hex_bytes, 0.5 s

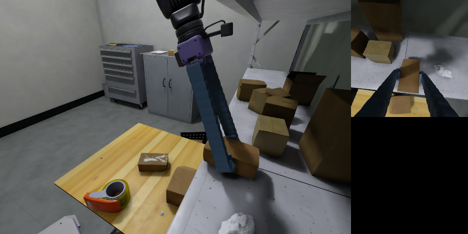R 154 301 341, 37 91 -20, -46 -1 -89, 82. Camera 620, 1 49 87, 100 -1 0

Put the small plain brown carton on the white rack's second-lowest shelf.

84D7F997381C7FC7E9969
